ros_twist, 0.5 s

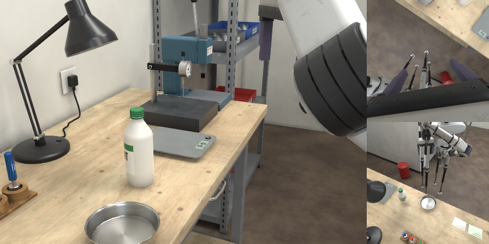R 407 -279 1259, 0 0 -100, -4 -100 0, 108. Camera 824 291 1410, -34 -86 -37, -93 37 0

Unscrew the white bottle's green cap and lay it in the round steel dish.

twist: {linear: {x: 0.141, y: -0.188, z: -0.052}, angular: {x: -0.01, y: 0.00, z: -0.64}}
gripper: {position: 0.030}
